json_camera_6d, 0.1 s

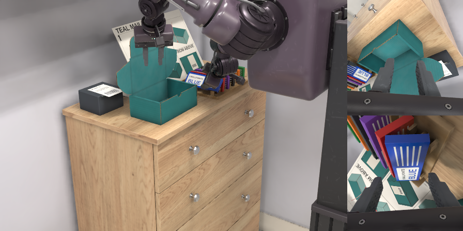R 128 -145 1881, -24 12 96, -35 92 -20, 67. L -62 -167 1519, -4 67 74, -99 7 -12, 32. Base. Camera 1647, -2 -92 -40
{"right": {"position": [0.128, -0.145, 1.881], "rotation": [0.908, 0.381, 0.176, -0.345, 0.916, -0.204], "gripper": 0.067}, "left": {"position": [-0.062, -0.167, 1.519], "rotation": [0.133, 0.739, -0.660, -0.990, 0.072, -0.118], "gripper": 0.032}, "base": [0.000, 0.000, 0.000]}

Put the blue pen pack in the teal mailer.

{"right": {"position": [0.127, -0.141, 1.885], "rotation": [0.903, 0.379, 0.202, -0.350, 0.922, -0.166], "gripper": 0.067}, "left": {"position": [-0.062, -0.167, 1.519], "rotation": [0.132, 0.739, -0.661, -0.990, 0.072, -0.118], "gripper": 0.032}, "base": [0.000, 0.000, 0.000]}
